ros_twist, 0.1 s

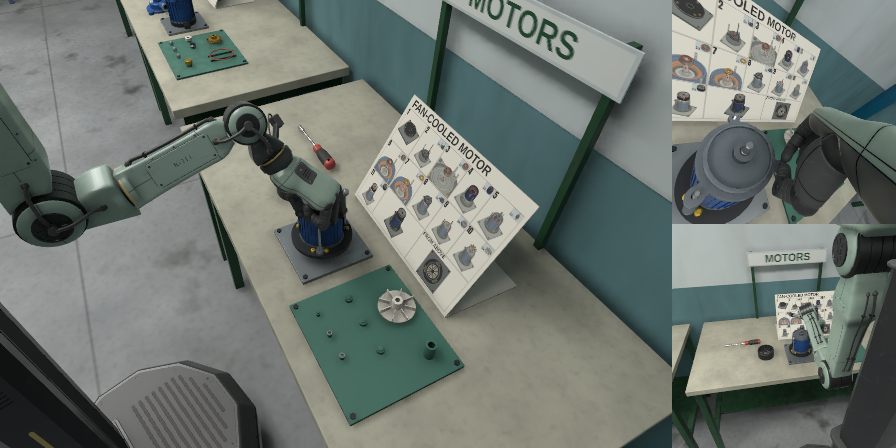R 500 -182 141, 1 0 -100, 49 -87 0, 0, tips 22 44 129, 25 67 131, 8 52 84, -13 49 74. Base. Camera 77 -704 835, 46 51 -72, 74 -67 0

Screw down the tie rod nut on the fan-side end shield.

twist: {linear: {x: -0.004, y: 0.002, z: 0.001}, angular: {x: -0.06, y: 0.04, z: -1.42}}
gripper: {position: 0.000}
thumb: {thumb_x: 0.000, thumb_y: 0.000, thumb_z: 0.000}
index: {index_x: 0.000, index_y: 0.000, index_z: 0.000}
middle: {middle_x: 0.000, middle_y: 0.000, middle_z: 0.000}
ring: {ring_x: 0.000, ring_y: 0.000, ring_z: 0.000}
cmd_vel: {linear: {x: 0.000, y: 0.000}, angular: {z: 0.00}}
